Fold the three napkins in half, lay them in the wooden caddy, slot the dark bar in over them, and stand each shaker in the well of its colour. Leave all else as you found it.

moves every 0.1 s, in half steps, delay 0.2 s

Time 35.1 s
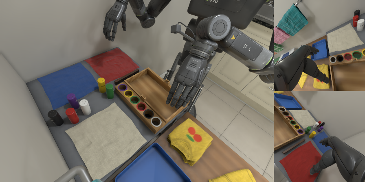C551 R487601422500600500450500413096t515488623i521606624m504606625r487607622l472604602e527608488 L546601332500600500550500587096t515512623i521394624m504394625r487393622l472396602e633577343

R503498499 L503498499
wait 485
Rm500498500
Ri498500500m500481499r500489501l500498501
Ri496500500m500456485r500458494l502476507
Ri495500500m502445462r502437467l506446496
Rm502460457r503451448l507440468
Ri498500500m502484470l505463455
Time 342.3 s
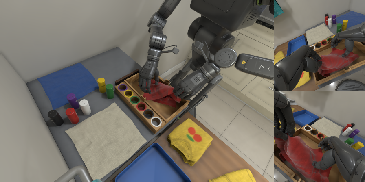C551 R534639367527594480439501421057t515511624i521583625m504583625r487584622l472586610e542608474 L559625353485595528576493564000t515453621i517441626m504446624r488449622l472447609e649560313

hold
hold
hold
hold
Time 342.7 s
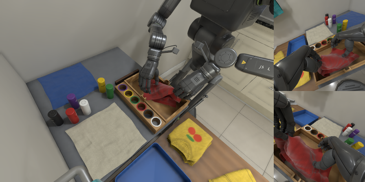C551 R534639367527594480439501421057t515511624i521583625m504583625r487584622l472586610e542608474 L559625353485595528576493564000t515453621i517441626m504446624r488449622l472447609e649560313

R503500499500496500500
R505500496502492501500t500499500i500501500m500501500
R508498491502488504500
R510498488503488507500r500501500l500501500
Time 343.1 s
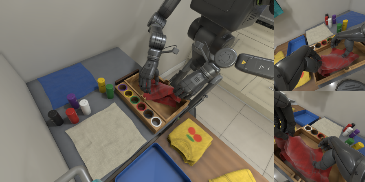C551 R534639367528594480440501420057t515511624i521583625m504583625r487584622l472586610e542608474 L559625353485595528576493564000t515453621i517441626m504446624r488449622l472447609e649560313

R510500488503486507500
R512502489504486505500
R512504489503484507500
R512504489503484507500t500499500
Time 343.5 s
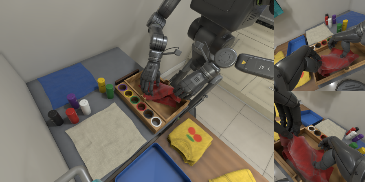C551 R536639364526596485448501415058t515510624i521584625m504584625r487584622l472587610e541606471 L559625353485595528576493564000t515453621i517441626m504446624r488449622l472447609e649560313

R510506492505486508500
R510508495505488508500
R507514497503490507500
R506520499501492506500
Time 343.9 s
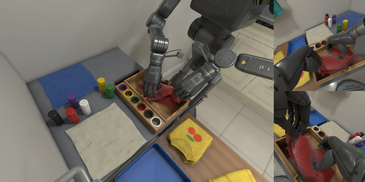C551 R538641362522597490457501410059t515509624i521584625m504584625r487584622l472587610e539605468 L559625353485595528576493564000t515453621i517441626m504446624r488449622l472447609e649560313

R506526502501492506500
R506528502501494506500
R504526500501496506500
R503522502
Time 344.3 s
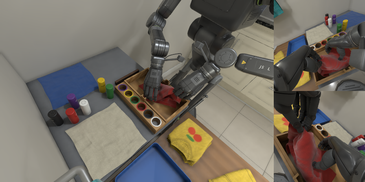C551 R539645362519598493462501408059t515509624i521584625m504584625r487584622l472587610e540605467 L559625353485595528576493564000t515453621i517441626m504446624r488449622l472447609e649560313

hold
hold
R499498502500500500500
hold
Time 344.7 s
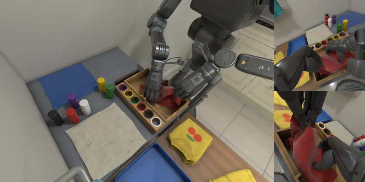C551 R540649362517598494463500407059t515509624i521584625m504584625r487584622l472587610e541605467 L559625353485595528576493564000t515453621i517441626m504446624r488449622l472447609e649560313

hold
hold
Rm500501500
hold
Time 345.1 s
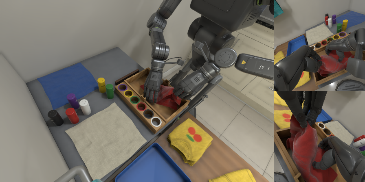C551 R540649362517598494463500407059t515509624i521584625m504584625r487584622l472587610e541605467 L559625353485595528576493564000t515453621i517441626m504446624r488449622l472447609e649560313

hold
hold
hold
hold
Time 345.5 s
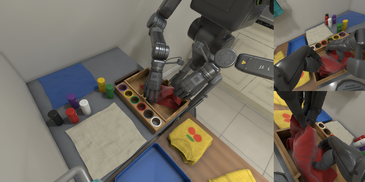C551 R540649362517598494463500407059t515509624i521584625m504585625r487584622l472587610e541605466 L559625353485595528576493564000t515453621i517441626m504446624r488449622l472447609e649560313

hold
hold
hold
hold
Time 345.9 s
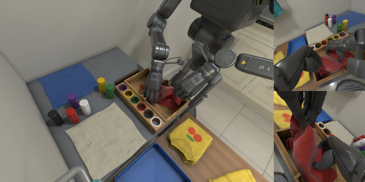C551 R540649362517598494463500407059t515509624i521584625m504585625r487584622l472587610e541605466 L559625353485595528576493564000t515453621i517441626m504446624r488449622l472447609e649560313

hold
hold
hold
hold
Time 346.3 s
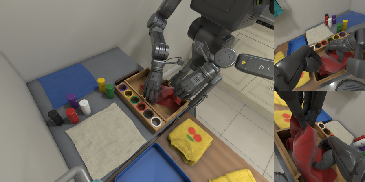C551 R540649362517598494463500407059t515509624i521584625m504585625r487584622l472587610e541605466 L559625353485595528576493564000t515453621i517441626m504446624r488449622l472447609e649560313

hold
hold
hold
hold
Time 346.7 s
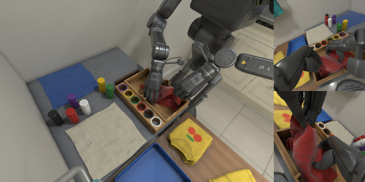C551 R540649362517598494463500407059t515509624i521584625m504585625r487584622l472587610e541605466 L559625353485595528576493564000t515453621i517441626m504446624r488449622l472447609e649560313

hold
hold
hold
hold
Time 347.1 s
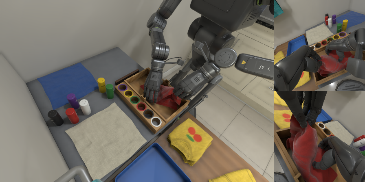C551 R540649362517598494463500407059t515509624i521584625m504585625r487584622l472587610e541605466 L559625353485595528576493564000t515453621i517441626m504446624r488449622l472447609e649560313

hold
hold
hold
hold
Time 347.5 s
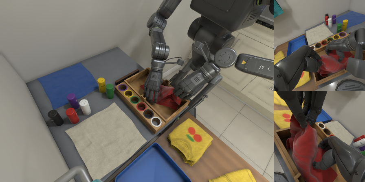C551 R540649362517598494463500407059t515509624i521584625m504585625r487584622l472587610e541605466 L559625353485595528576493564000t515453621i517441626m504446624r488449622l472447609e649560313

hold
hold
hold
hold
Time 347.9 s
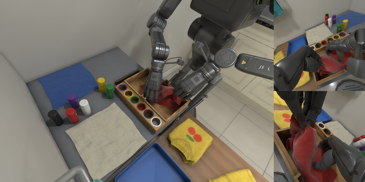C551 R540649362517598494463500407059t515509624i521584625m504585625r487584622l472587610e541605466 L559625353485595528576493564000t515453621i517441626m504446624r488449622l472447609e649560313

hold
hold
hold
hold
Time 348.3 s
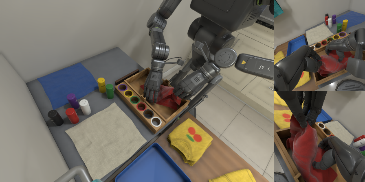C551 R540649362517598494463500407059t515509624i521584625m504585625r487584622l472587610e541605466 L559625353485595528576493564000t515453621i517441626m504446624r488449622l472447609e649560313

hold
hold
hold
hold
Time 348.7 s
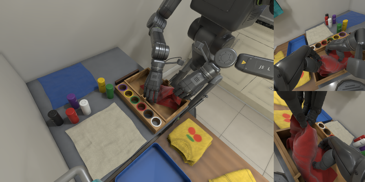C551 R540649362517598494463500407059t515509624i521584625m504585625r487584622l472587610e541605466 L559625353485595528576493564000t515453621i517441626m504446624r488449622l472447609e649560313

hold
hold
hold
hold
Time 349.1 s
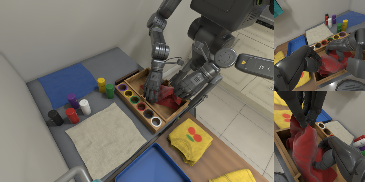C551 R540649362517598494463500407059t515509624i521584625m504585625r487584622l472587610e541605466 L559625353485595528576493564000t515453621i517441626m504446624r488449622l472447609e649560313

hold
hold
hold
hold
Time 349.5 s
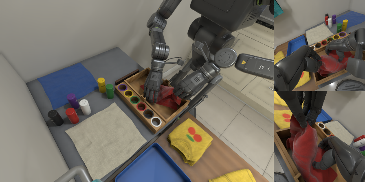C551 R540649362517598494463500407059t515509624i521584625m504585625r487584622l472587610e541605466 L559625353485595528576493564000t515453621i517441626m504446624r488449622l472447609e649560313

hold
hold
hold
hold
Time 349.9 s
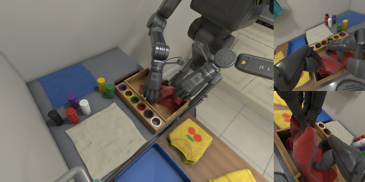C551 R540649362517598494463500407059t515509624i521584625m504585625r487584622l472587610e541605466 L559625353485595528576493564000t515453621i517441626m504446624r488449622l472447609e649560313

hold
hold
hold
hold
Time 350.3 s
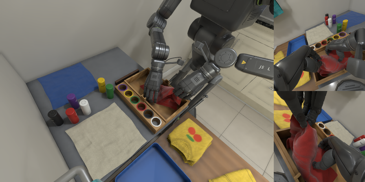C551 R540649362517598494463500407059t515509624i521584625m504585625r487584622l472587610e541605466 L559625353485595528576493564000t515453621i517441626m504446624r488449622l472447609e649560313

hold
R501500503t500502500i500498500m500498500r500498500l500499500
R499502502t500506500i500496500r500494500l500493500
Rt501519498i499490499m500495499
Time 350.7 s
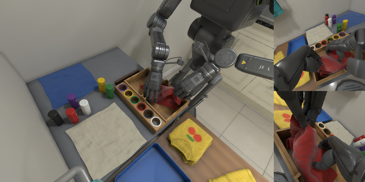C551 R540649362517598494463500407059t515509624i521584625m504584625r487584622l472587610e541605466 L559625353485595528576493564000t515453621i517441626m504446624r488449622l472447609e649560313

Rt502530494i499484498m500491499r500495500l500495499
Rt502529493i499484498m500489499r500495500l500496500
Rt501513497i500490499m500491500r500492500l500493500
Rt500500501m500493500r500490500l500490500
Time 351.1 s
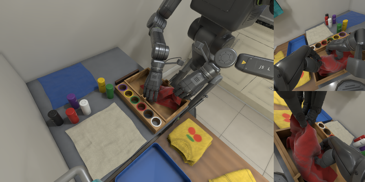C551 R540649362517598494463500407025t516533621i520570624m504577624r487578622l472579609e541605466 L559625353485595528576493564000t515453621i517441626m504446624r488449622l472447609e649560313

R500500500t499493503i500500501r500494500
Rt499491503i500503501m500499500r500497500l500498500
Rt499486504i500507502m500503501r500503500l500504500
Rt499484503i501509501m500505501r500506500l500507500
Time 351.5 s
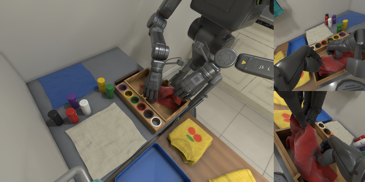C551 R539650361517598494463500407014t516537621i520564624m504569624r487569622l472569609e541605466 L559625353485595528576493564000t515453621i517441626m504446624r488449622l472447609e649560313

Ri501508501m500506501r500506500
Rr500505500
Rm500505501
hold
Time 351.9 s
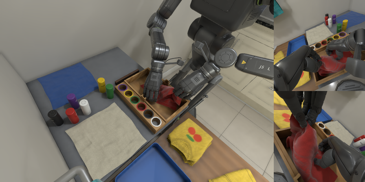C551 R540649361517598494463500407037t515521624i521574625m504572625r487574622l472576609e541605466 L559625353485595528576493564000t515453621i517441626m504446624r488449622l472447609e649560313

Rt500502500i500497500m500500501r500497500l501498500
Rt501506499r500493500l501495500
Rt501513498i499494499m500498500
R499500502t501517496i499492498m500496499r500496500l500496500
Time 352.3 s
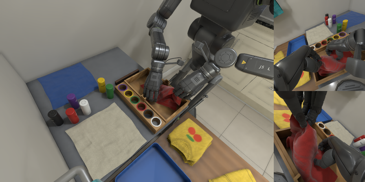C551 R540649361517598494463500407037t515521624i521573626m504574625r487574622l472575609e541605466 L559625353485595528576493564000t515453621i517441626m504446624r488449622l472447609e649560313

Rt501515496i500492498m500495499r500497500
Rt501513496i500492498m500494499r500497500l500497500
R500498500t500505499i500496500m500496500r500497500l500497500
Rt500498502i500500501r500497500l500496500
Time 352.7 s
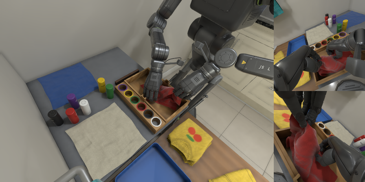C551 R539650361517598494463500407013t516539620i521564624m504569624r487568621l473570609e541605466 L559625353485595528576493564000t515453621i517441626m504446624r488449622l472447609e649560313

Rt499494503i500502501r500497500
Rt499494503m500499501r500497500l500497500
Rt499495502i500501501r500497500l500497500
Rt500496501i500501501
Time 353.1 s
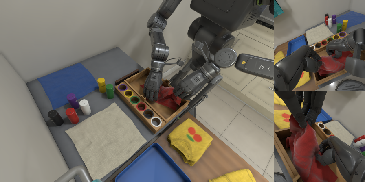C551 R539650361517598494463500407011t516538622i521563624m504566624r487564621l472566609e541605466 L559625353485595528576493564000t515453621i517441626m504446624r488449622l472447609e649560313

Rr500498500l500498500
R501500503r500498500l500498500
Rt500498500
Rt500498501
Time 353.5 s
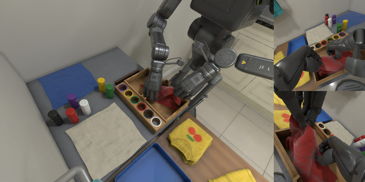C551 R539649361517598494463500407016t516534623i521564625m504565625r487561621l472563609e541605466 L559625353485595528576493564000t515453621i517441626m504446624r488449622l472447609e649560313

hold
hold
hold
hold
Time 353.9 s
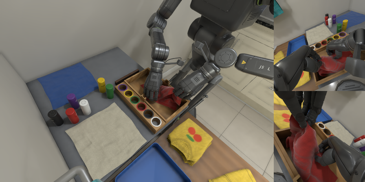C551 R539649361517598494463500407018t515532624i521564625m504565625r487560621l472562609e541605466 L559625353485595528576493564000t515453621i517441626m504446624r488449622l472447609e649560313

hold
hold
hold
hold
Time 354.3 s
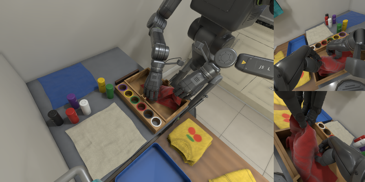C551 R539649361517598494463500407018t515531624i521564625m504565625r487560621l472562609e541605466 L559625353485595528576493564000t515453621i517441626m504446624r488449622l472447609e649560313

hold
hold
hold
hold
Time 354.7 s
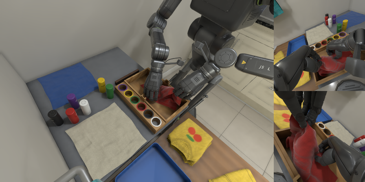C551 R539649361517598494463500407018t515531624i521564625m504565625r487560621l472562609e541605466 L559625353485595528576493564000t515453621i517441626m504446624r488449622l472447609e649560313

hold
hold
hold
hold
